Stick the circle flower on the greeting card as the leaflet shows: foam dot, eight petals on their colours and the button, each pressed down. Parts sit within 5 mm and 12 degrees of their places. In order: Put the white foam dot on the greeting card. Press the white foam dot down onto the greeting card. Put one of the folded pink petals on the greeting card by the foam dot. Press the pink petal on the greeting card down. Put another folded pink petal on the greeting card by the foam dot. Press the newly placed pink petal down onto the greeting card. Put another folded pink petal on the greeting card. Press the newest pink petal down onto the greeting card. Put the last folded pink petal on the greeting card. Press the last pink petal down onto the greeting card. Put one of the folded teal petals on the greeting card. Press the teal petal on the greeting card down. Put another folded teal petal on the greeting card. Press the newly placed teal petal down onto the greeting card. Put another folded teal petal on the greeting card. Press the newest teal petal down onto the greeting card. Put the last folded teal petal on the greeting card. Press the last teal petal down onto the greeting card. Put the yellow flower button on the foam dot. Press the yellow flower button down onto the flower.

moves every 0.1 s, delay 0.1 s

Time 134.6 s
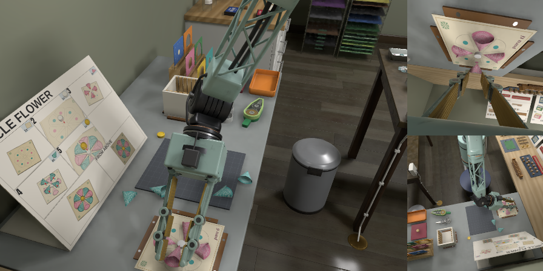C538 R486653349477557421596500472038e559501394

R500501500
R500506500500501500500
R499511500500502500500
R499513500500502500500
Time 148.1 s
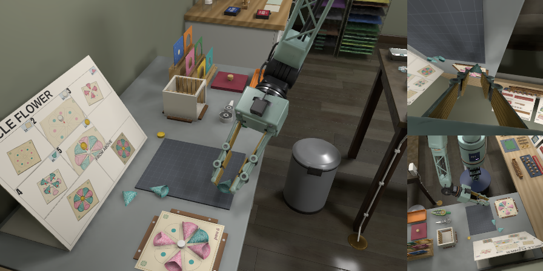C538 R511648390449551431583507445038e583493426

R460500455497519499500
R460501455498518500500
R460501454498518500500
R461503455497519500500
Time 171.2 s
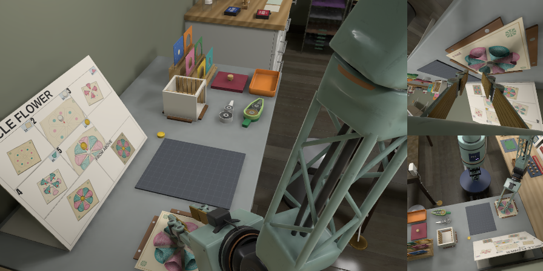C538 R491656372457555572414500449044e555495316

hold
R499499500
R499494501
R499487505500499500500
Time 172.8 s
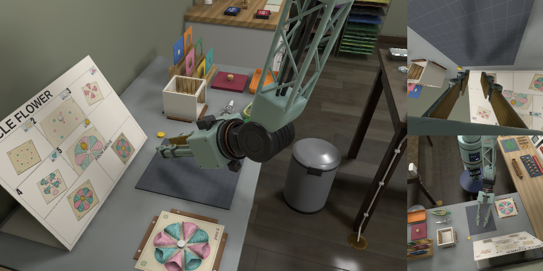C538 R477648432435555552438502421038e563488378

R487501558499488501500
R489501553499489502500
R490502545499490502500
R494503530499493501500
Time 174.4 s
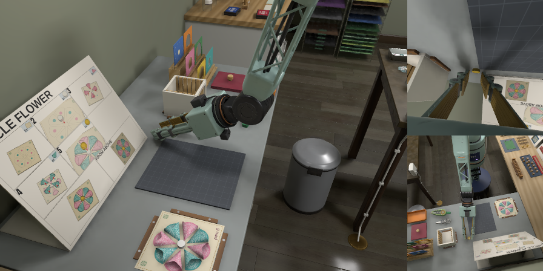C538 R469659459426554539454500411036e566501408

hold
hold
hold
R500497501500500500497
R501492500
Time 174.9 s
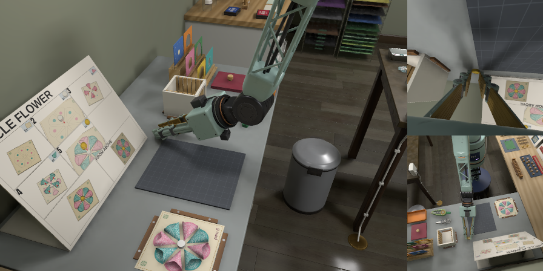C538 R469659459426554539454500411024e566501408

R501484496
R502479490500499500500
R505481476500497500500
R509485462500496500500
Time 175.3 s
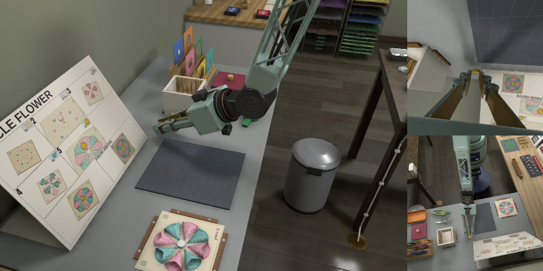C538 R471651454425554537456500410024e569494404

R511492450500495500500
R512497444500494500500
R512500442500493500500
R512500442500493500500
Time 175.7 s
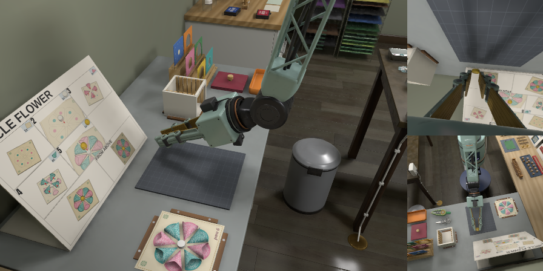C538 R476648431422554532463501407024e568488393

R512501441499492500500
R512501440499492500500
R513501441499493500500
R513501441499493500500
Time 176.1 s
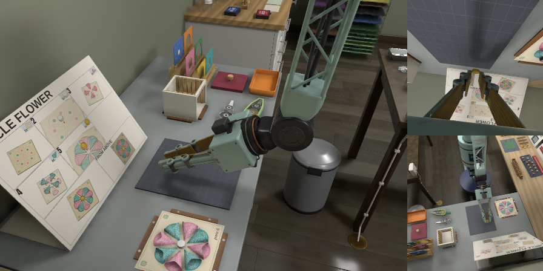C538 R481648406419554524472501404024e566485381

R512502441499492500500
R512502440500492500500
R512502440500492500500
R512503442499492500500
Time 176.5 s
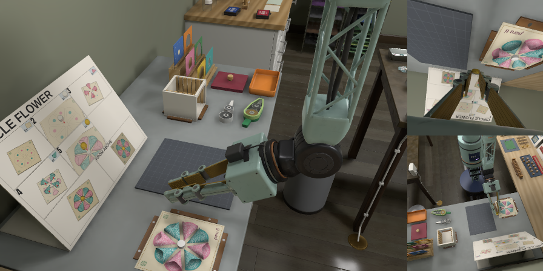C538 R487648380417554516482501402024e563485366

R511505448499493500500
R509505455499494500500
R506505470499496500500
R503504485499497500500
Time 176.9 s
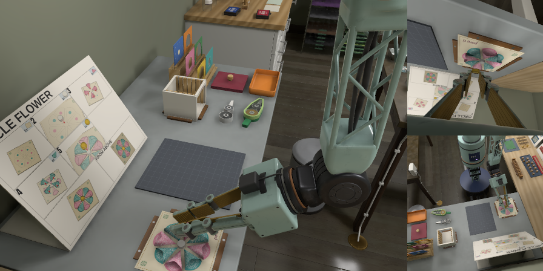C538 R491650361417554510489501401024e560486353

R501503494
hold
hold
hold
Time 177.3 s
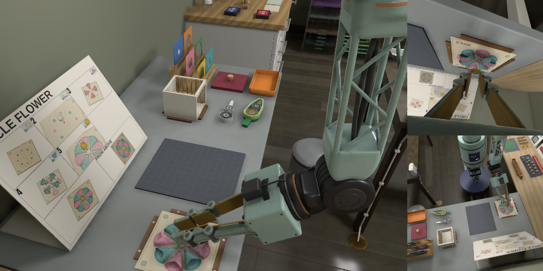C538 R491651360416554508490500400024e559487353

R501506500
R501512500
R500513500
R500510500
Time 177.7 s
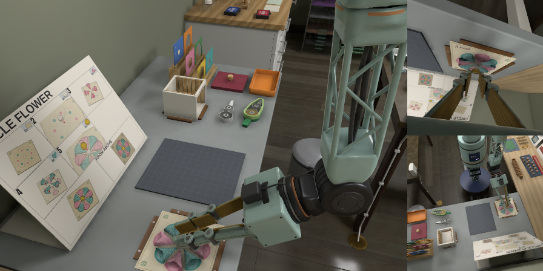C538 R491655360416554508491500400024e557491354

R500506500
R499503500500500500511
hold
R500500500
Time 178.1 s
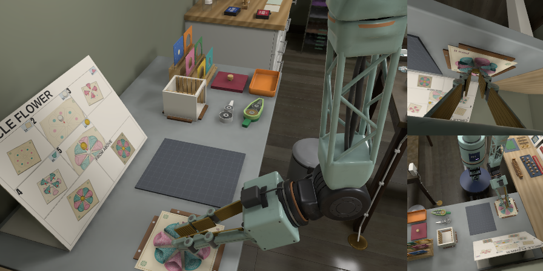C538 R491656360416554508491500400027e555492354

hold
R500499500
R500495500
R500491501
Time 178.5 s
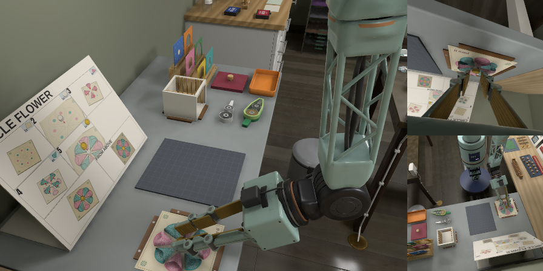C538 R491655360416554508491500400035e556492354

R501491505
R502495510
R503499514
R502502514
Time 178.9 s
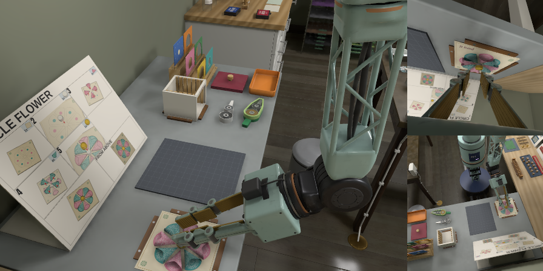C538 R492653364417555508491500400035e558489357

R501504509
R500505502
R500505499
R500505500
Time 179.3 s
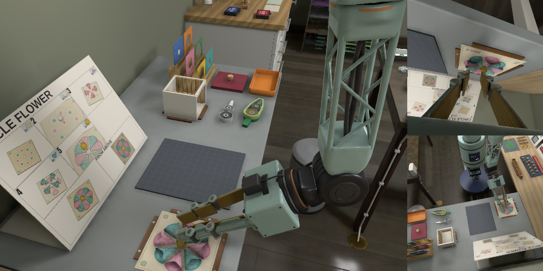C538 R492655366416554508491500400035e557491360

hold
hold
R500499500
R500495500
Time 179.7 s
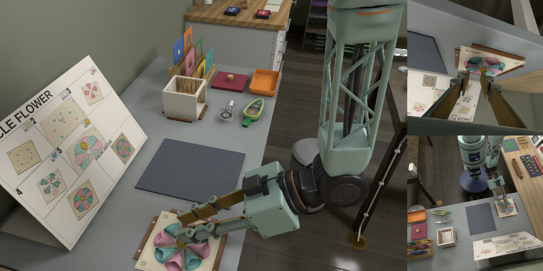C538 R492655366416554507491499400035e557491360

R500492500
R501489500500500500535
R504480500
R509469499
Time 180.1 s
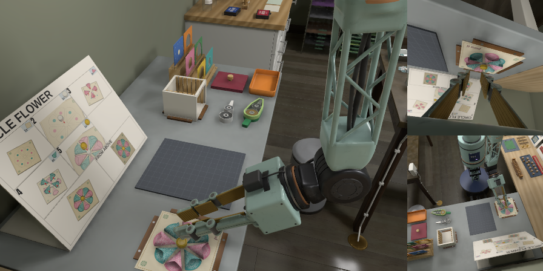C538 R493649366416554508491500400036e561485360

R516462498
R522462498
R528462498
R531466497
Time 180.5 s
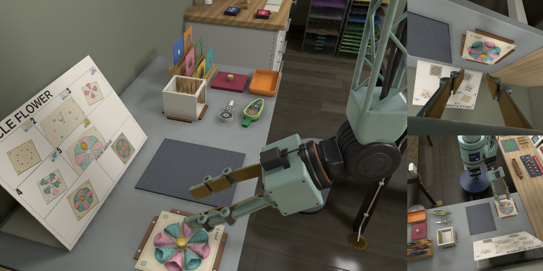C538 R502632365416554508491500400070e576469358

R524477498
R514488499
R505497500
hold
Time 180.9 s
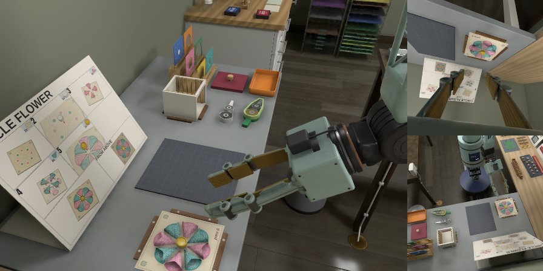C538 R510626364416554508491500400070e583462357

R500500500
hold
hold
hold
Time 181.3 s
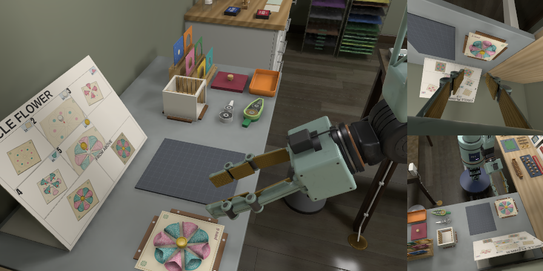C538 R510626364416554508491500400070e583462357

hold
hold
hold
hold
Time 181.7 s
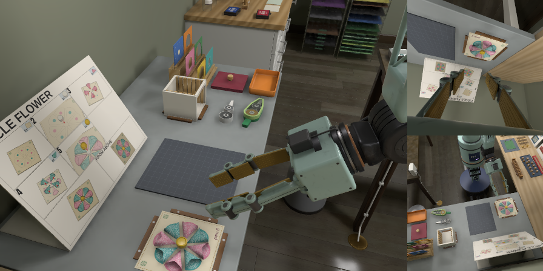C538 R510626364416554508491500400070e583462357

hold
hold
hold
hold
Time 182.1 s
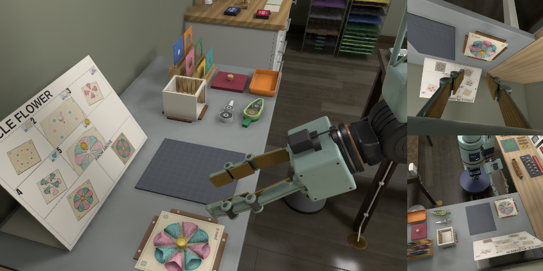C538 R510626364416554508491500400070e583462357

done
